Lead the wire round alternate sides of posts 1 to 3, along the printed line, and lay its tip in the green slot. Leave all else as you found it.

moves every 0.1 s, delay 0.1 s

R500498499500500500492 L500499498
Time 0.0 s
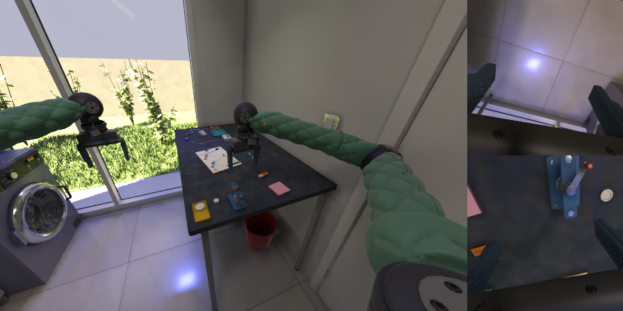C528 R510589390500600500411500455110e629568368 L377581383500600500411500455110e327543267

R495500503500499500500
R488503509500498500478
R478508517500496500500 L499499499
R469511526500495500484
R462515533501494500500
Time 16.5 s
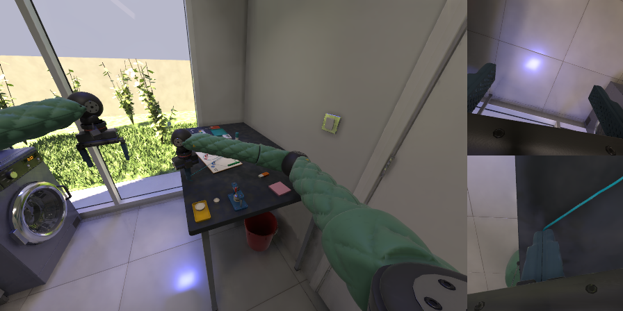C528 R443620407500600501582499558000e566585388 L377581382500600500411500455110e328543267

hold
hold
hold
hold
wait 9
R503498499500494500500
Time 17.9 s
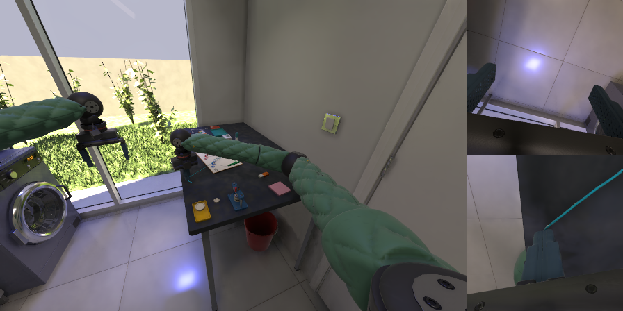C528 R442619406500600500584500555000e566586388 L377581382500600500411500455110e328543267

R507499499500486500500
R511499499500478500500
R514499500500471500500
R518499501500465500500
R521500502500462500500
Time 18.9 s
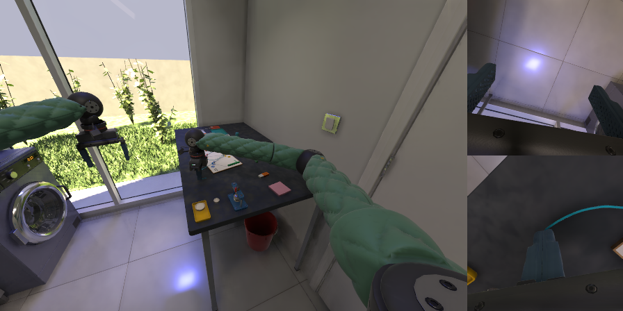C528 R459620410500600500500500600000e582582386 L377581382500600500411500455110e328543267

R531502528500469500500
R528501531500482500500
R525501533
R522501534500503500500
R519500534501509500500
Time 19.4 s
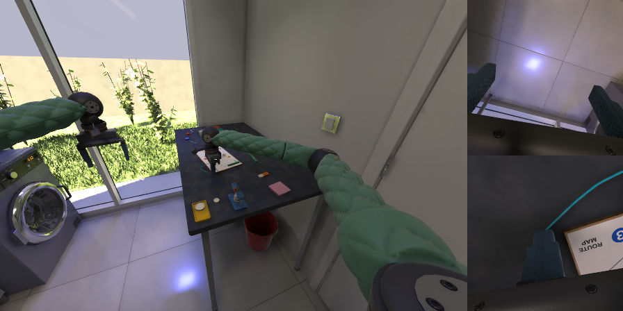C528 R473622425500600499458500591000e592580384 L377581382500600500411500455110e328543267

R515499532501514499500
R513499528501518499500
R510499524500520499500
R509499520500520500500
R505499514501517500500
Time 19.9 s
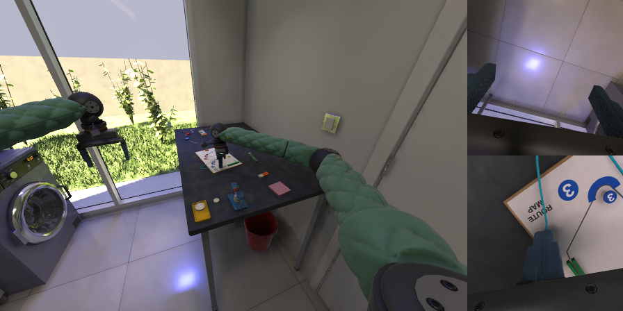C528 R481623442501600499483501599000e593579383 L377581382500600500411500455110e328543267

R504499509501512500500
R501498504501506500500
hold
hold
hold
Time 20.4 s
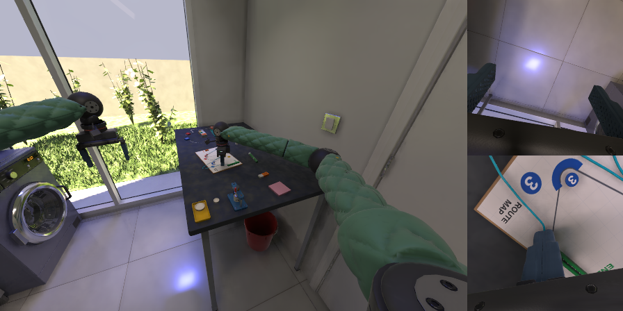C528 R483623447500600500501500600000e593579384 L377581382500600500411500455110e328543267

hold
hold
R499498498
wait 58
R502500499500499502500
R505501500500499503500
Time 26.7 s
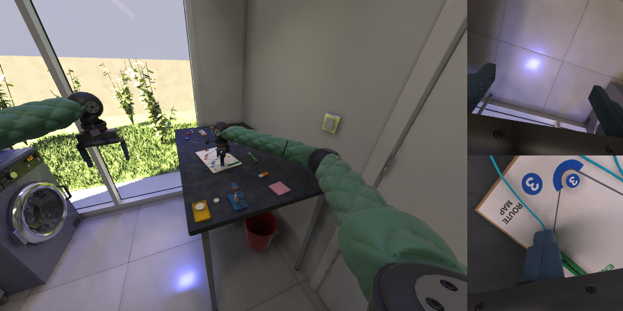C528 R483623446500600500501500600000e593579384 L377581382500600500411500455110e328543267

R505502500500499503500
R502502500
R501502500500498500500
R501501500500496500500
R502499498500491500500
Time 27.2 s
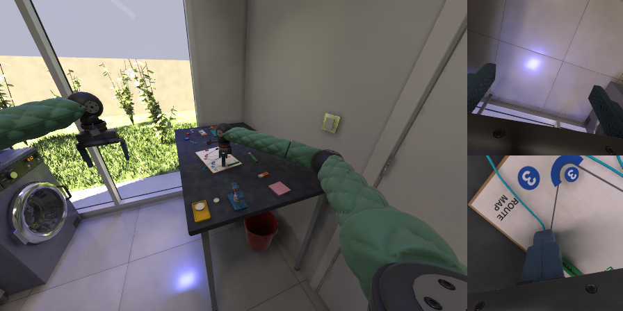C528 R485625447497600500498500600000e595581383 L377581382500600500411500455110e327543267

R504498497500486501500
R505497497500482501500
R506497498500481501500
R504497499500484501500e495499502
R504498500500488501500e495499502
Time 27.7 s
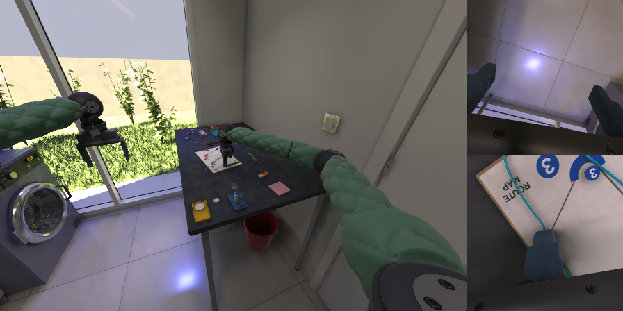C528 R487625447496600499471500596000e598580382 L377581382500600500411500455110e327543267

R502498499500494500500e494500502
R501498499
hold
R500498498500500500500
R500498498500500500526
hold
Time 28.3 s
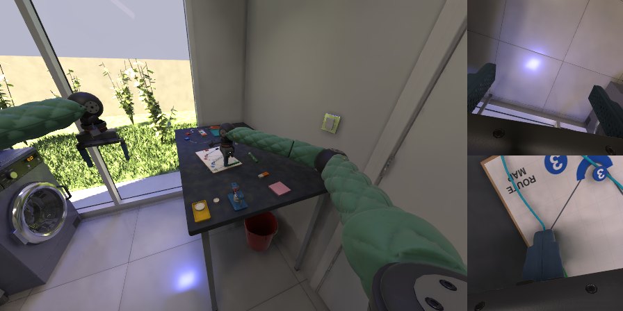C528 R488625447496600498463500593000e599579382 L377581382500600500411500455110e328543267

hold
hold
hold
hold
R499498499500499500500
R497498498501495499500
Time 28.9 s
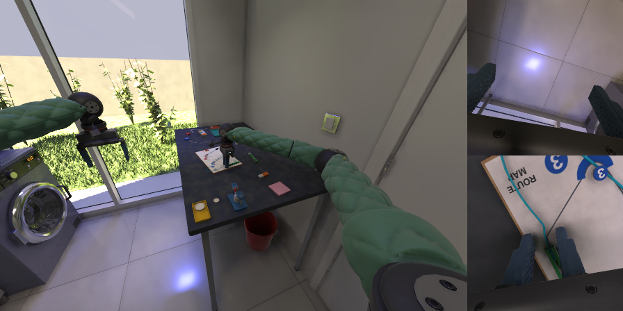C528 R488625447496600498463500593026e599579382 L377581382500600500411500455110e327543267

R494498496501491499500
R491498495502487498500
R490497495502485497500
R491497496501487498500
R493498496500491499500
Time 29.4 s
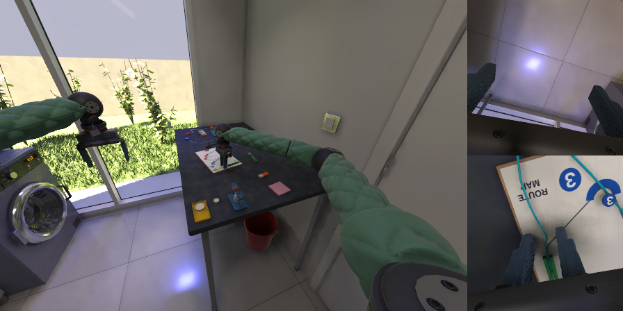C528 R484625445499600500446500584026e596578383 L377581382500600500411500455110e327543267

R497499497500496499500
hold
hold
R500500499
R500502499501500500474
R500502499
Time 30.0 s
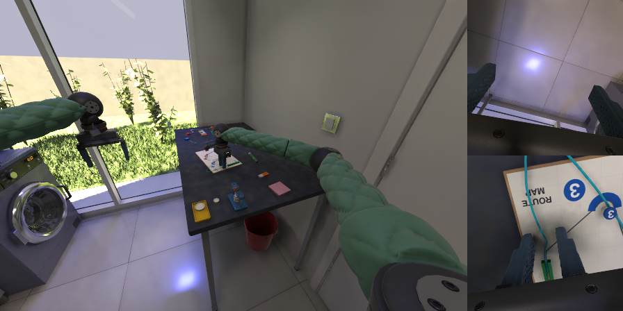C528 R483625445500600500441500581026e594578383 L377581382500600500411500455110e328543267

R500500499500500500500
R500500499
hold
hold
hold
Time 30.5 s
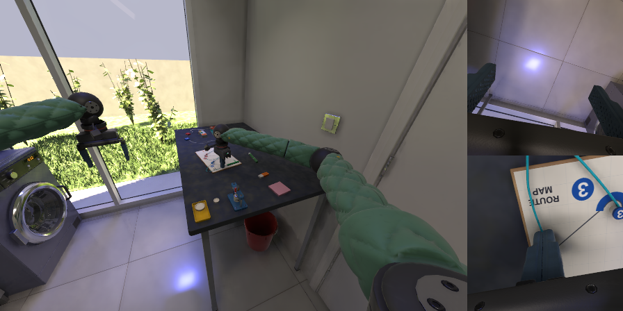C528 R483626445500600500441500581000e594579383 L377581382500600500411500455110e328543267

R500498499
R500497499
R503496500
R506496501500501501500
R507497500499503501500
R507498499499505501500
R508498500499504502500
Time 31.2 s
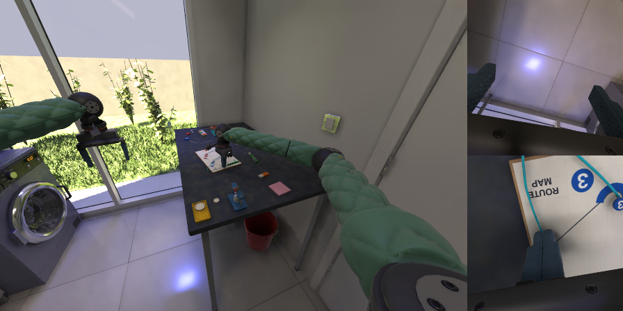C528 R485625446499600499442500582000e596578383 L377581382500600500411500455110e328543267

R508498502
R505498502
hold
hold
hold
R499498501500500501500
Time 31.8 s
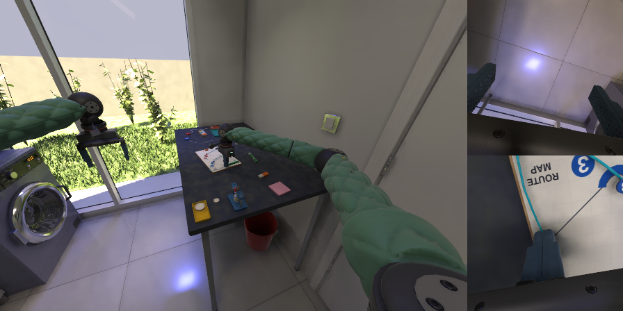C528 R488625447497600498445500584000e598579382 L377581382500600500411500455110e328543267

R498499502499500502500
R498499503499500502500
R498499503499500502500
hold
hold
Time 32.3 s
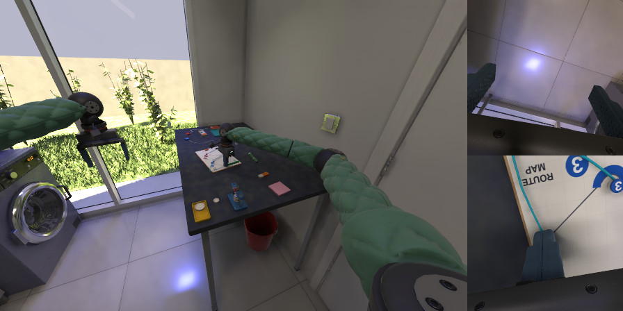C528 R487625448494600496445500584000e598579382 L377581382500600500411500455110e328543267

hold
R500498499499500503500
R500497499497500506500
R501497499496500507500
R500497499496500507500
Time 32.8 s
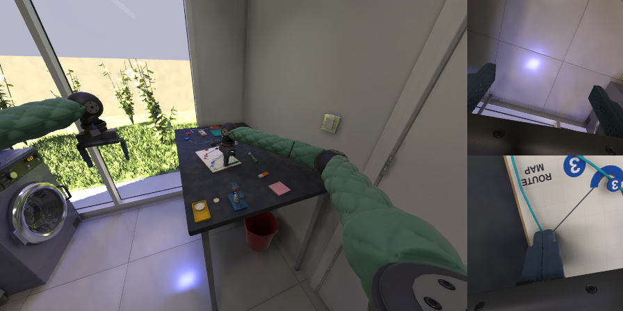C528 R487625448489599493445500584000e599580381 L377581382500600500411500455110e328543267

R500497499496500507500
R500497498496500506500
hold
R499498499499500502500
R499498499
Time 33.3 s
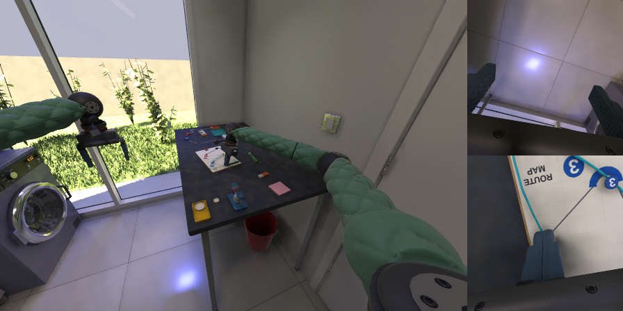C528 R488624448480597487445500584000e601582380 L377581382500600500411500455110e327543267

hold
hold
R500498498499500503500
R500497498497500506500
R500497498496500507500
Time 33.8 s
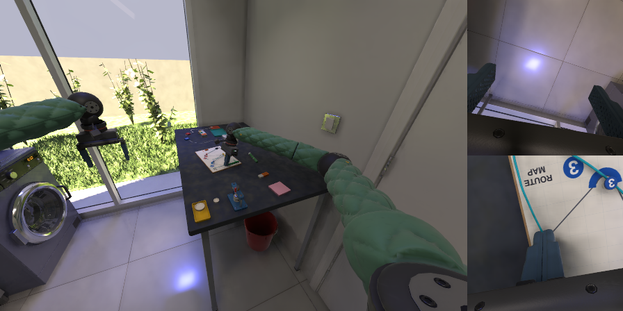C528 R488624448477596486445499584000e602583380 L377581382500600500411500455110e328543267

R500497499496500507500
R500497499496500507500
R500498498496500506500
hold
hold
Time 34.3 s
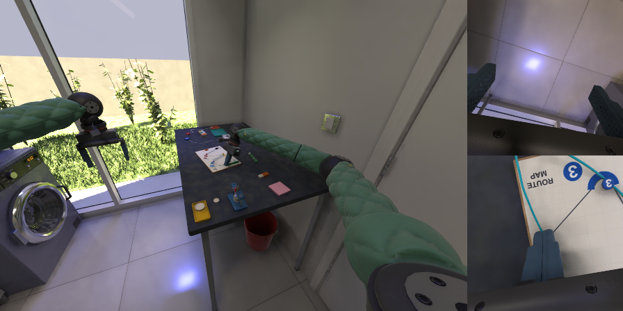C528 R488624448466592479445499584000e604585378 L377581382500600500411500455110e327543267

hold
R500498499500500500530
hold
hold
hold
hold
